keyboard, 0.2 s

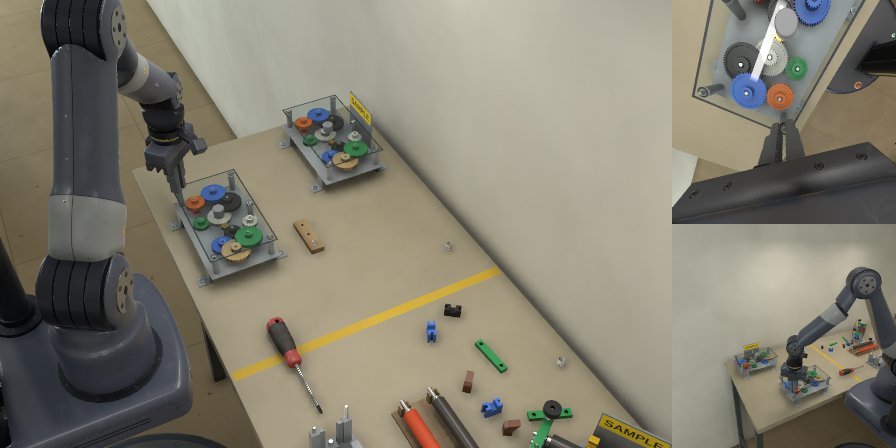R -322 997 1141, 0 100 -1, -36 -1 -93, 8. Base. Camera 1907, 0 70 72, 100 1 0

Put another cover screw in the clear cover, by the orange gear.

> e23 l1 x8
